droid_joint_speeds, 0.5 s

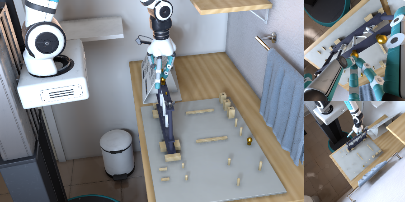R joints -11 16 130 0 34 17, 447 78 1028, 0 0 -100, 100 -10 0, 0, tips 0 -4 146, 107 -35 135, 7 7 148, -6 6 151, -109 -35 133. Torso joints 800. Camera 198 -989 1635, 15 82 -55, 97 -22 -6

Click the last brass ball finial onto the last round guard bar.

[0.00, -0.02, 0.00, 0.00, 0.02, 0.00, 1.00, 0.000, 0.005, -0.003, 0.002, -0.001, -0.001, -0.002, -0.003, -0.002, 0.004, -0.005, -0.001, 0.006, 0.002, 0.004, 0.001]
